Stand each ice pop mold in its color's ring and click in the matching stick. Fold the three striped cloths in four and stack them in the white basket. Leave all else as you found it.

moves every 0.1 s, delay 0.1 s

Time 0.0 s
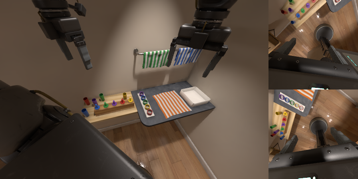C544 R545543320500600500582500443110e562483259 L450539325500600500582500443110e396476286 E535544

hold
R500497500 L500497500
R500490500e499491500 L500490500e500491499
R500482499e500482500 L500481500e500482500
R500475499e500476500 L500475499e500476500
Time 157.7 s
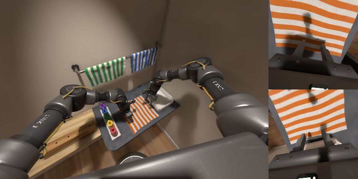C549 R530678363478597487451500587052e580569339 L489684336515599509552500415050e429585312 E489549

R499514500501498501503 L500502499
hold
R500500500500500500495
hold
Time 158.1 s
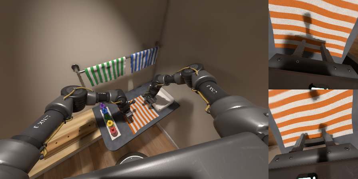C549 R530685363477597487447499585055e577575339 L489685336515599509552500415050e430586311 E489549

L500500500
hold
hold
R500499499
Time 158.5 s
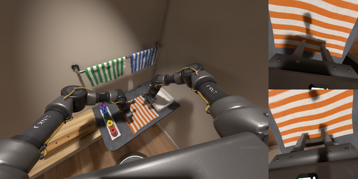C549 R530686363478596486447500585050e577575339 L490685336515599509552500415050e430586311 E489549

hold
hold
hold
R500502501 L499503500
R501505501 L499506500
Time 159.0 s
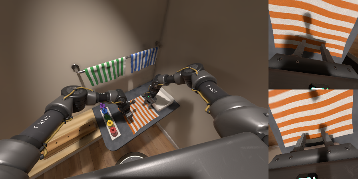C549 R530685363478596486447500585050e577575339 L489685336515599509552500415050e430586311 E489549

R502509501501500499500 L499509499
R503511502 L499510499
R502510502e498511497 L498509499
R501507502e500511497 L499507500
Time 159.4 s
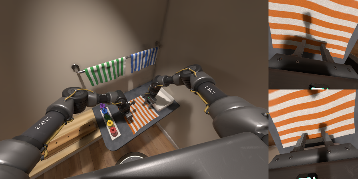C549 R530688363478597487447500585050e575577338 L489689336515599509552500415050e430588311 E489549

R501504501 Le501500500
hold
hold
hold
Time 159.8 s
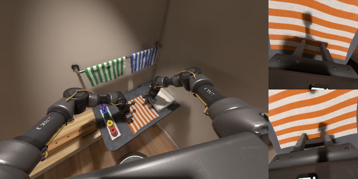C549 R531690364478597487447500585050e575580337 L489690336515599509552500415050e430588310 E489549

hold
R500501499 L499501500
L499503500
R500501500 L500504500
R500501500 L501503500
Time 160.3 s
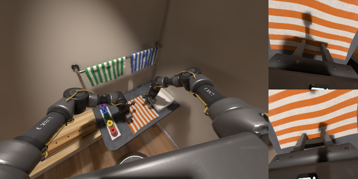C549 R531691364478597487447500585050e575580337 L489691336515599509552500415050e430589310 E489549

L500503500
R500502500 L500503500
L500503499
L500502500
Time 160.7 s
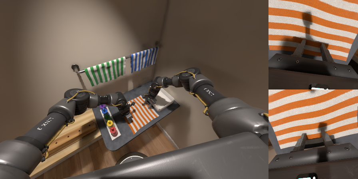C549 R531691364478597487447500585050e575580337 L489692336515599509552500415050e431590310 E489549

hold
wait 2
R500501500
R500502500
R500502500
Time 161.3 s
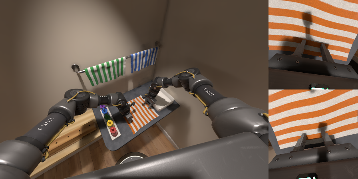C549 R531691364478597487447500585050e575581337 L489692336515599509552500415050e431590310 E489549

R499502500
hold
R500501500
R500501500
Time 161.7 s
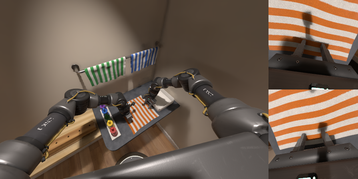C549 R531692364478597487447500585050e574581337 L489692336515599509552500415050e431590310 E489549

R500502500
hold
hold
R500503500 L500503500
R500503500500500500494 L500504500500499500494
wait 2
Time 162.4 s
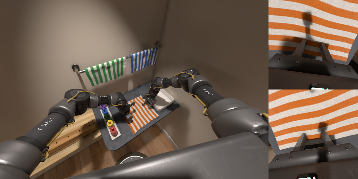C549 R531692364479597487447500585050e574582338 L489692336515598509553500415050e431590310 E489549

hold
R500503501500500500493 L499504500500500500493
hold
L499504500500500500497
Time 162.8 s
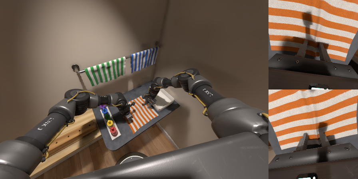C549 R531692364479597487447500585037e574582338 L489692336515598509553500415037e431590310 E489549

hold
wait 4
L499504500500500500505
hold
hold
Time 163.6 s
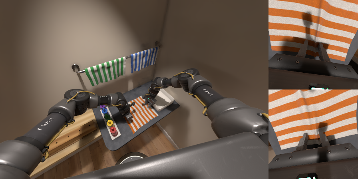C549 R531692364479597487447500585037e574582338 L489692336515598510553500415038e431590310 E489549

L499504500500500501497
hold
hold
L499504501500500500500
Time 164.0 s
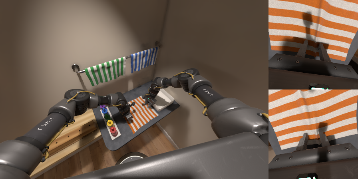C549 R531692364479597487447500585037e574582338 L489692336515598509553500415037e431590310 E489549

hold
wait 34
R500503500500500500493 L499504501500500500494
hold
L499504501500500500494
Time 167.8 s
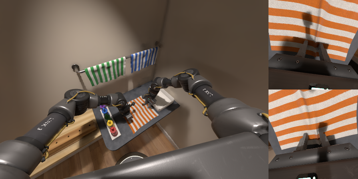C549 R531692364479597487447500585037e574582338 L489692336515598509553500415037e431590310 E489549

hold
L499504501500500500497
hold
hold
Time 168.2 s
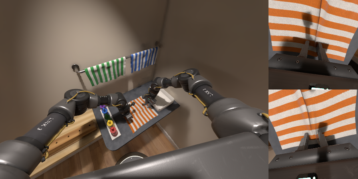C549 R531692364479597487447500585030e574582338 L489692336515598509553500415028e431590310 E489549

hold
hold
hold
L499504500500500501505
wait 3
L499504500500500500497
hold
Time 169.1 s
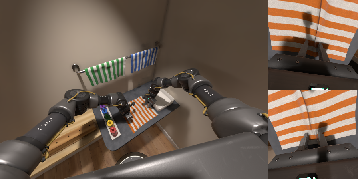C549 R531692364479597487447500585030e574582338 L489692336515598509553500415033e431590310 E489549

hold
L499504501
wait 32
R500503501500500500493 L499504501500500500493
hold
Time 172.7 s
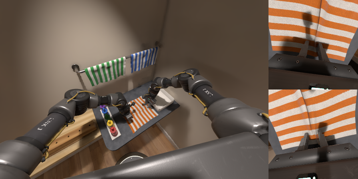C549 R531692364479597487447500585030e574582338 L489692336515598509553500415030e431590310 E489549

hold
hold
R500503500500500500497
hold
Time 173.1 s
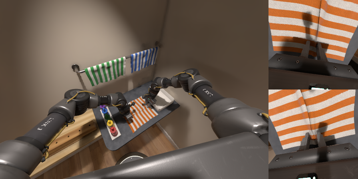C549 R531692364478597487447500585024e574582338 L489692336515598509553500415023e431590310 E489549

R500503500500500500495 L499504501500500500493
hold
hold
L499504500500500500497
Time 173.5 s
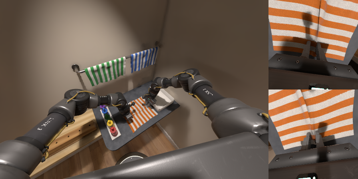C549 R531692364478597487447500585016e574582338 L489692336515598509553500415017e431590310 E489549

hold
hold
R500503500500500500494 L499504500500500501496
hold
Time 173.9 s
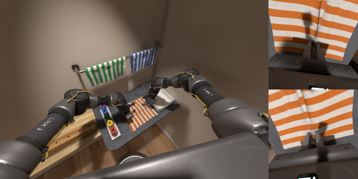C549 R531692364478597487447500585016e574582338 L489692336515598510553500415014e431590310 E489549

R500503500500500500494 L499504500499500500497
R500503500500500500497
hold
R500503501499500500505
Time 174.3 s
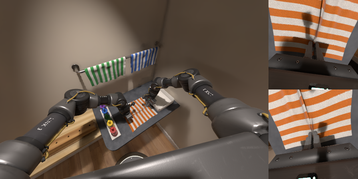C549 R531692364478597487447500585004e574582338 L489692336515598509553500415009e431590310 E489549

hold
hold
L499504500500500501504
R500503500500500500495 L499504500500500501495
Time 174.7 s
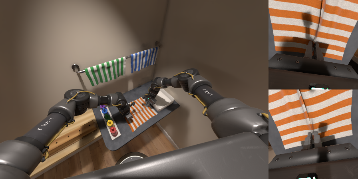C549 R531692364478597486448500585008e574582338 L489692336515598509553500415009e431590310 E489549

L499504500500500500494
L499504501500500500495
hold
hold
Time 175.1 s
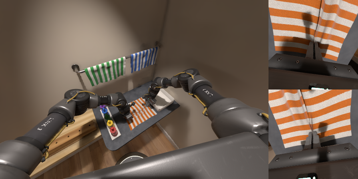C549 R531692364478597487448500585003e574582338 L489692336515598509553500415003e431590310 E489549

hold
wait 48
R500499500 L498500501
R500494500 L498495501
R500487501 L498488502
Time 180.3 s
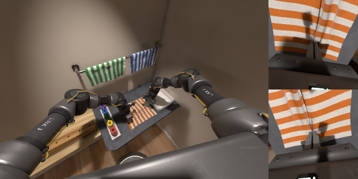C549 R531692364478597487448500585003e574581338 L489692336515598509553500415002e431590310 E489549

R500482501 L498481502
R500479500 L498479501
R499479501 L499479502
R499480502 L498480502
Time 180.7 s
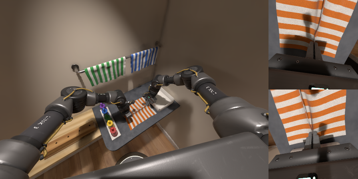C549 R530686364478597487448500585003e577577338 L488686336515598510553500415002e429586311 E489549

R499481503 L498481504
R498482503 L496482505e496484505
R497481505 L496482505
R496482505500499500500 L495481506
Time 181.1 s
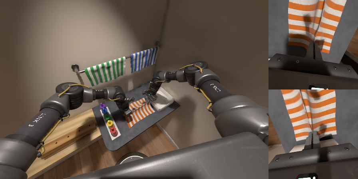C549 R530678365478597487448500585003e579571339 L488678338515598509553500415002e426581313 E489549

R495482507 L495483507
R495484508 L493484510
R494484510 L493484511
R494484510 L493483511
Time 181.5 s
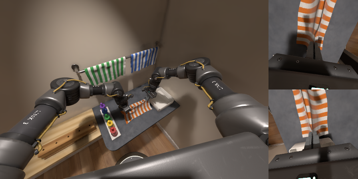C549 R528671368478597486447500585003e578567340 L485671341515598509553500415002e424575314 E489549

R494483510 L493484510
R494483510 L493484510
R494483510 L493484510
R494484509 L493484511
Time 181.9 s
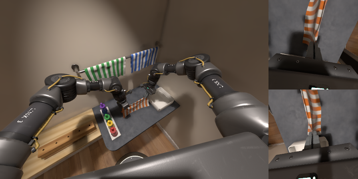C549 R526664372478597487447500585003e576563341 L483665345515598509553500415002e422571315 E489549

R494485510 L493485510
R495487508 L494488508
R496491506 L496491506
R498495503 L498495503
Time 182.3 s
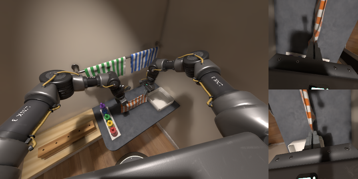C549 R523659375478597486447500585003e572560342 L480659349515598509553500415002e421566316 E489549

hold
hold
hold
hold
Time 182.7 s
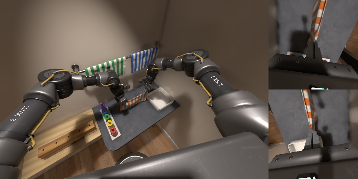C549 R523657376478597486447500585003e572559342 L480658350515598509553500415002e421566316 E489549

hold
hold
hold
hold
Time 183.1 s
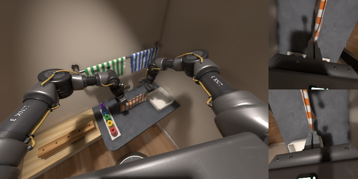C549 R523657376478597486447500585003e572559342 L480658350515598509553500415002e421566316 E489549

hold
hold
hold
hold
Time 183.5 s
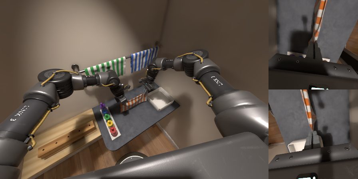C549 R523657376478597486447500585003e572559342 L480658350515598509553500415002e421566316 E489549

hold
hold
R502501497e503497499 L502501497
R504503494501500501500e510499500 L504503494501500501500
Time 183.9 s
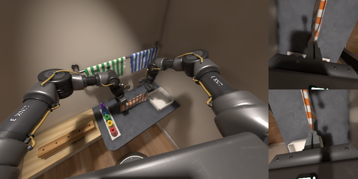C549 R523657376478597486447500585003e572559342 L480658350515598509553500415002e421566316 E489549

R506506490502501502500e518501499 L506505489502500501500
R508508487503501502500 L508507487502500502500
R509508487503500502500 L509508486502500502500
R508509487503500502500 L509509487503500502500e507504500
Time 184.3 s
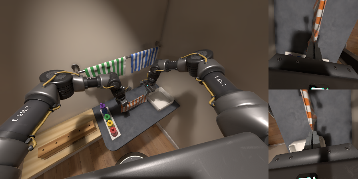C549 R525660373477597489448497585003e578559341 L482660346513598511553502415002e422567316 E489549

R507510488502500502500 L507510487503500502500
R507511488503500502500 L507511488503500502500
R507512488503500502500 L507512488503500502500
R507513489503500502500 L507512489503500502500
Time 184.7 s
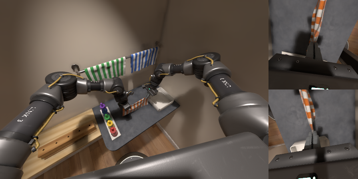C549 R528664368474596493448492585003e585562339 L485664341511598515552507415002e425570316 E489549

R507513489503500502500 L507512489503500502500
R507513489503500502500 L507513489503500502500
R507512489503500502500 L506513489503500502500
R507512489503500502500 L506512489503500501500
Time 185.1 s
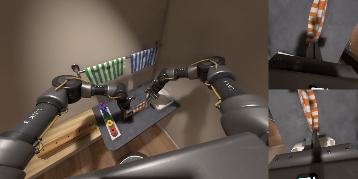C549 R531669364471596497448487585003e592565337 L488669337508598519552512416002e428574315 E489549

R507513489503500502500 L507512488503500501500
R507512489503500502500 L507512489503500502500
R507513489503500502500 L507513489503500502500
R507512489503500501500 L507513489503500502500
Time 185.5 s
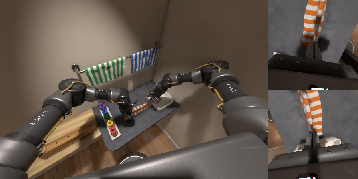C549 R533674359469595500449483584003e597569334 L491674333506597523552517416002e432578314 E489549

R506513489503500502500 L507512489503500502500
R506512489504500502500 L506512489503500503500e516508497
R507512489504500502500 L506512489504500503500e517508497
R507512489504500503500 L507512489504500503500
